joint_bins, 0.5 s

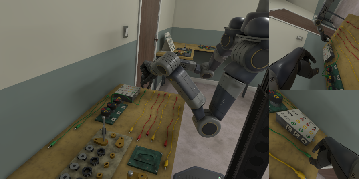R joints 56 39 -73 87 29 -61 14, 560 -234 838, 2 0 -100, 99 13 2, 9, tips 15 29 124, 15 64 126, 7 43 74, -10 40 66, -21 39 60. L joints 18 22 -1 115 58 -97 -73, 474 142 1034, 57 -19 -80, -15 94 -32, 8, tips 15 -30 125, 16 -64 126, 7 -44 74, -10 -40 66, -22 -39 59. Torso joints 601. Base. Camera 268 914 1333, 28 -87 -40, -94 -33 6

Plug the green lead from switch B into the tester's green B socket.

128 122 125 117 126 140 122 26 128 128 128 128 128 128 128 128 128 128 128 128 128 128 128 128 128 128 128 128 128 127 23 128 128 128 128 128 128 128 128 128 128 128 128 128 128 128 128 128 128 128
